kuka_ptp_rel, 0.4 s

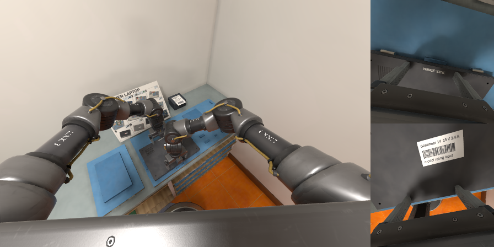R joints 72 -8 -115 80 -64 -14 -33, 409 29 875, 1 1 -100, 54 -84 0, 110. L joints 77 6 -121 58 -56 5 -1, 579 134 875, 0 0 -100, 54 -84 0, 110. Torso joints 901. Base. Camera 122 -10 1592, 63 -3 -78, -5 -100 0

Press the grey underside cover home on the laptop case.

R: PTP_REL {A1 0.49, A2 0.03, A3 0.37, A4 0.53, A5 -0.51, A6 0.19, A7 0.44}
R: GRIP(110.0)
L: PTP_REL {A1 0.55, A2 0.49, A3 0.36, A4 1.20, A5 -0.38, A6 -0.31, A7 0.40}
L: GRIP(110.0)
